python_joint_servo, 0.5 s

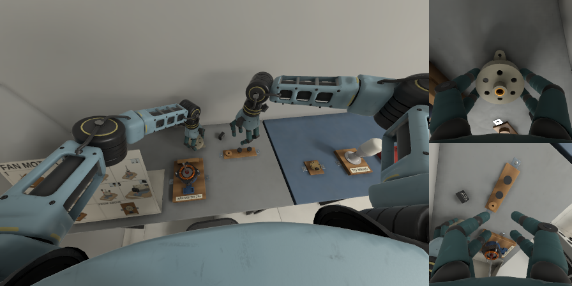R joints 94 49 -105 108 -87 75 29, 444 -168 975, -4 8 -100, -88 -48 0, 33, tips 18 -25 131, 19 25 131, -19 25 131, -19 -25 131. L joints 76 2 -111 48 -87 65 16, 542 30 830, 0 0 -100, 85 -53 0, 61, tips 19 38 131, 19 -40 131, -19 -41 131, -19 39 131. Torso joints 766. Base. Head -8 57. Camera 124 -11 1453, 53 -7 -84, -14 -99 0
right.servo_j([1.645, 0.852, -1.838, 1.883, -1.514, 1.305, 0.510])
right.gripper.move(0.033)
right.move_thumb(0.018, -0.025, 0.131)
right.move_index(0.019, 0.025, 0.131)
right.move_middle(-0.019, 0.025, 0.131)
right.move_ring(-0.019, -0.025, 0.131)
left.servo_j([1.327, 0.032, -1.932, 0.844, -1.516, 1.131, 0.283])
left.gripper.move(0.061)
left.move_thumb(0.019, 0.038, 0.131)
left.move_index(0.019, -0.040, 0.131)
left.move_middle(-0.019, -0.041, 0.131)
left.move_ring(-0.019, 0.039, 0.131)
torso.move(0.766)
base.move(0.000, 0.000, 0.000)
head.move(-0.139, 0.998)

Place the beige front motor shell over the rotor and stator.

left.servo_j([1.384, 0.074, -1.920, 0.935, -1.510, 1.167, 0.321])
left.gripper.move(0.046)
left.move_thumb(0.019, 0.016, 0.126)
left.move_index(0.019, -0.006, 0.123)
left.move_middle(-0.019, -0.004, 0.122)
left.move_ring(-0.019, 0.005, 0.123)
